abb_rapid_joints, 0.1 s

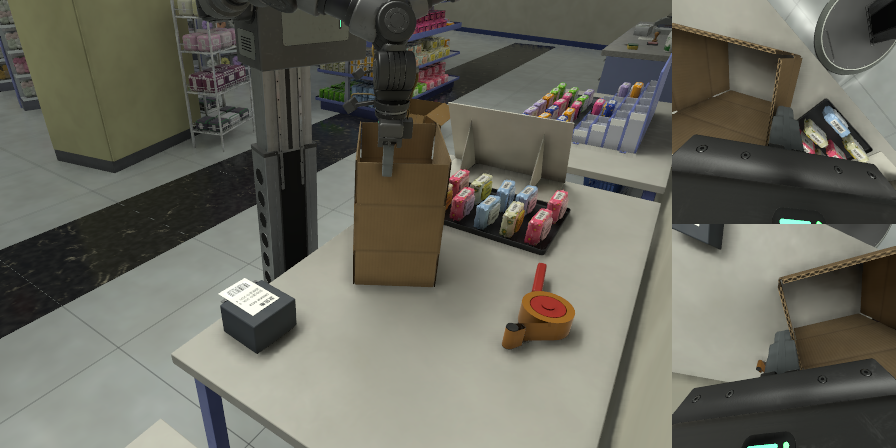R joints 102 3 -127 63 -62 28 -80, 633 -121 1099, -3 2 -100, -79 61 3, 0. L joints 101 10 -110 132 -67 -16 82, 388 67 1098, 16 -13 -98, -78 60 -21, 0. Torso joints 917. Base. Camera 1360 -710 1494, -73 46 -49, 53 85 0
T_ROB_R: MoveAbsJ [101.8,2.9,-127.0,62.8,-61.6,28.3,-79.8], vmax, fine, tool0;
T_ROB_R: g_MoveTo 0.0;
T_ROB_L: MoveAbsJ [101.0,9.5,-110.1,131.7,-67.5,-15.6,81.8], vmax, fine, tool0;
T_ROB_L: g_MoveTo 0.0;
Set_torso [917.1];
Set_base [0.0,0.0,0.0];

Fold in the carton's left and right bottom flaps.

T_ROB_R: MoveAbsJ [101.4,3.8,-124.0,69.5,-61.7,23.7,-74.8], vmax, fine, tool0;
T_ROB_L: MoveAbsJ [99.2,8.4,-110.0,124.8,-66.7,-14.6,76.3], vmax, fine, tool0;
